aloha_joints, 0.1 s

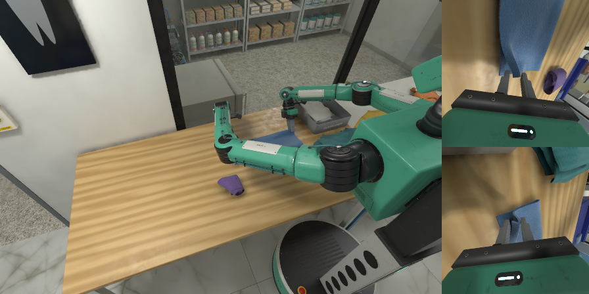R joints 77 -2 -104 41 -67 96 -48, 610 21 44, -54 -1 -84, -84 0 54, 24. L joints 64 39 -74 57 83 -110 -73, 605 408 43, -54 -1 -84, -84 0 54, 24. Torso joints 678. Base. Camera -215 689 990, 64 -18 -74, -30 -95 -2
[1.116, 0.687, -1.287, 0.989, 1.451, -1.917, -1.278, 0.22, 1.336, -0.041, -1.807, 0.722, -1.170, 1.667, -0.834, 0.21, 0.678, 0.000, 0.000, 0.000]

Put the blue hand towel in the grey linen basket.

[1.148, 0.685, -1.305, 0.980, 1.468, -1.927, -1.280, 0.22, 1.360, -0.035, -1.802, 0.738, -1.172, 1.669, -0.824, 0.21, 0.678, 0.000, 0.000, 0.000]
